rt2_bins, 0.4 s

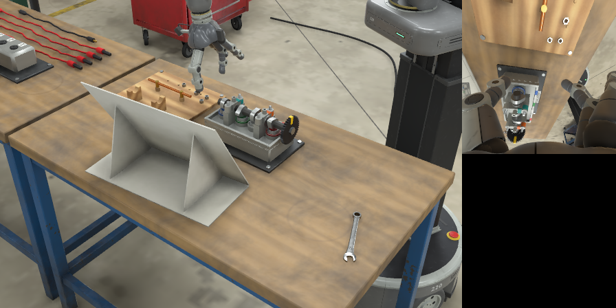R 596 -226 943, -9 10 -99, -85 -52 2, 101, tips 0 -69 176, 30 124 157, 0 56 178, -30 124 157. Base. Camera 1258 1239 1803, -36 -73 -58, -89 45 -1

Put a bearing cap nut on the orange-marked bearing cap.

0 132 72 113 121 121 142 140 128 137 128 128 128 128 128 115 116 128 128 128 128 128 128
